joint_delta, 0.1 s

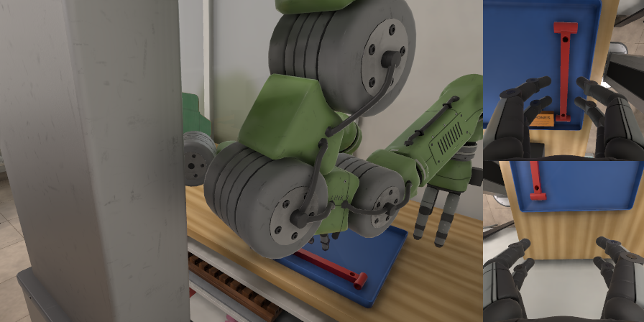R joints 18 -32 96 53 72 -161 53, 430 -310 173, 0 0 -100, 100 1 0, 102, tips 18 -59 147, 18 59 147, -18 59 147, -18 -59 147. L joints -48 -18 76 49 51 -136 99, 359 -110 86, 0 0 -100, -100 -1 0, 38, tips 19 27 147, 18 -27 147, -18 -27 147, -18 27 146. Torso joints 734. Base. Camera -249 -336 508, 73 58 -36, 63 -78 3

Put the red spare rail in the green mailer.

R500501499500500500500501t500500500i500500500m500500500r500500500 L514488436534449575435499t500500500i500500500m500500500r500500500 B500500500
